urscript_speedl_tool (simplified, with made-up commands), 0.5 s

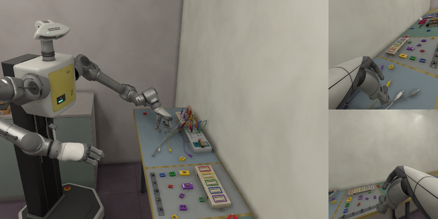R -221 620 861, 57 67 48, 81 -38 -44, 8, tips 17 33 122, 19 68 124, 7 46 80, -11 44 71. L 35 787 1364, -6 97 -24, -94 2 33, 9, tips 17 -33 122, 18 -69 124, 7 -47 80, -11 -43 71. Base. Camera 901, 2 42 91, 100 -5 0

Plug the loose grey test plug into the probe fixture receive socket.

right: speedl(in_tool([0.000, 0.000, 0.000, 0.00, 0.00, 0.00]), a=5)
right: rq_move(235)
right: set_thumb([0.000, 0.000, 0.000])
right: set_index([0.000, 0.000, 0.000])
right: set_middle([0.000, 0.000, 0.000])
right: set_ring([0.000, 0.000, 0.000])
left: speedl(in_tool([0.032, 0.040, 0.149, -0.03, 0.44, -0.02]), a=5)
left: rq_move(232)
left: set_thumb([0.000, 0.000, 0.000])
left: set_index([0.000, 0.000, 0.000])
left: set_middle([0.000, 0.000, 0.000])
left: set_ring([0.000, 0.000, 0.000])
set_base([0.000, 0.000, 0.000])
